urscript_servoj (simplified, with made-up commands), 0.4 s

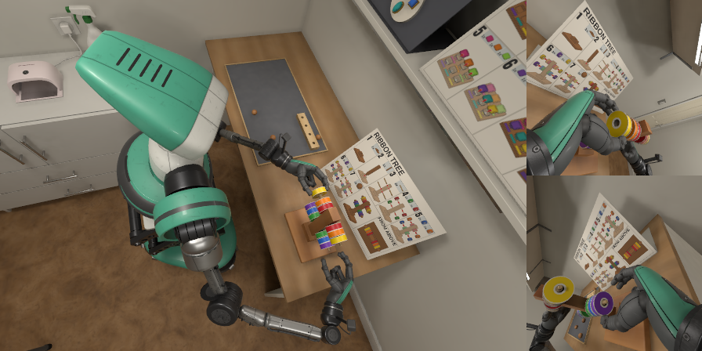R joints 10 44 26 74 124 -85 17, 466 -416 927, -2 100 4, 98 3 -20, 61, tips 15 9 124, 23 85 125, 6 85 125, -10 40 66, -22 39 59. L joints 35 8 -48 116 15 -39 112, 464 -195 1026, 3 -100 6, -98 -1 20, 47, tips 14 -15 124, 24 -77 125, 6 -77 125, -10 -42 56, -22 -42 51. Torso joints 202. Base. Camera 100 -411 1783, 24 37 -90, 95 -30 13
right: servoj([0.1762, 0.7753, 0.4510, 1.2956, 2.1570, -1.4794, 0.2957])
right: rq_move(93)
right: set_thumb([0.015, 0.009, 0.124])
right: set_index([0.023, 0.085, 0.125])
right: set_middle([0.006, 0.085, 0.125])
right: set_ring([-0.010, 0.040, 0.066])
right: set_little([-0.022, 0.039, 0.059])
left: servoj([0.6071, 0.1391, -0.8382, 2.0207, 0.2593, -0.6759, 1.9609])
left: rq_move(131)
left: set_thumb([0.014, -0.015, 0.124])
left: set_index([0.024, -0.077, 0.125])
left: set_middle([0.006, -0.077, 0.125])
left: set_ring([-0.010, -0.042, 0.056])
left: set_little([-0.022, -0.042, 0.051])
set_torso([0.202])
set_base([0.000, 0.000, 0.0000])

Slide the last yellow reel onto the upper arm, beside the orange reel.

right: rq_move(92)
right: set_middle([0.006, 0.084, 0.125])
right: set_little([-0.021, 0.039, 0.059])
left: servoj([0.6109, 0.1083, -0.8453, 1.9968, 0.2413, -0.6785, 1.9596])
left: rq_move(171)
left: set_thumb([0.016, -0.028, 0.122])
left: set_index([0.023, -0.070, 0.124])
left: set_middle([0.006, -0.070, 0.123])
left: set_ring([-0.011, -0.042, 0.056])
left: set_little([-0.021, -0.041, 0.052])
set_base([0.000, 0.000, -0.0001])
